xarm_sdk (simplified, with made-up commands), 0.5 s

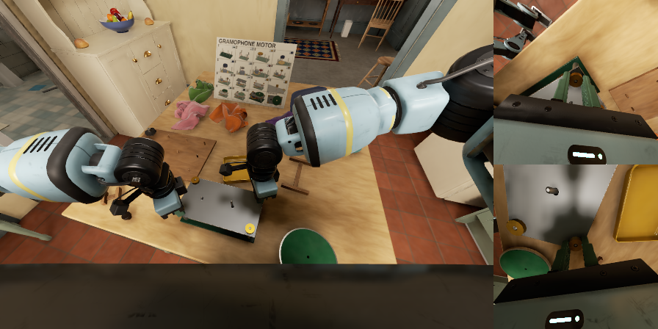R 407 -35 91, 0 -1 -100, 96 26 -1, 23. L 367 194 90, 1 0 -100, 88 47 1, 23. Base. Head 0 52. Camera 175 0 536, 62 0 -79, 0 -100 0
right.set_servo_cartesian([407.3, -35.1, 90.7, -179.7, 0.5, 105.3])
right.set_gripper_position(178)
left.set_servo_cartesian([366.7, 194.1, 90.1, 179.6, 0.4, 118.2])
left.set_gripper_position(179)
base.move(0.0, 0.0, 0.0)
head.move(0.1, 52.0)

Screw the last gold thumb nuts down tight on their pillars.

right.set_servo_cartesian([407.1, -35.1, 90.7, -180.2, 0.3, 45.9])
right.set_gripper_position(0)
left.set_servo_cartesian([366.6, 194.1, 90.0, 179.7, -0.7, 57.3])
left.set_gripper_position(0)
base.move(-0.1, 0.0, 0.0)
